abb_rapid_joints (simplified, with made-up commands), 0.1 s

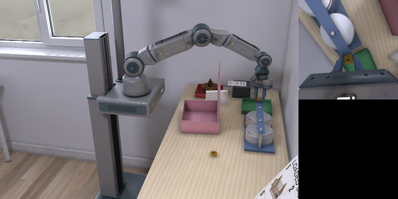R joints -9 61 7 59 -7 60 -51, 717 143 133, 0 0 -100, -92 40 -1, 31. Torso joints 597. Base. Camera 634 -1628 958, -27 86 -43, 96 27 -5
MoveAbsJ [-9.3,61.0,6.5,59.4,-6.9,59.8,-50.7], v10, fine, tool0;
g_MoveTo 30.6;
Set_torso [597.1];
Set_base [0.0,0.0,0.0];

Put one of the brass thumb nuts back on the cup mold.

MoveAbsJ [-12.8,60.7,-0.4,59.7,-0.3,59.1,-22.8], v300, fine, tool0;
g_MoveTo 0.0;
